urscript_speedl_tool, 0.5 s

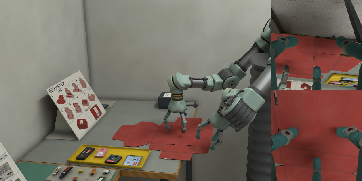R 181 700 1717, 1 100 1, -60 2 -80, 78, tips 0 -47 146, 41 24 147, -40 23 146. L 300 699 1534, -38 90 19, 23 29 -93, 78, tips 0 47 147, 41 -23 147, -41 -24 147. Base. Camera 1520, -1 28 96, 100 5 0

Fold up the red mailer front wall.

speedl(in_tool([-0.039, -0.042, 0.046, -0.02, 0.00, 0.18]), a=5) # right
rq_move(114) # right
set_thumb([0.000, 0.000, 0.000]) # right
set_index([0.000, 0.000, 0.000]) # right
set_middle([0.000, 0.000, 0.000]) # right
speedl(in_tool([0.111, -0.114, 0.056, -0.08, -0.10, 0.00]), a=5) # left
rq_move(114) # left
set_thumb([0.000, 0.000, 0.000]) # left
set_index([0.000, 0.000, 0.000]) # left
set_middle([0.000, 0.000, 0.000]) # left
set_base([0.000, 0.000, 0.000])
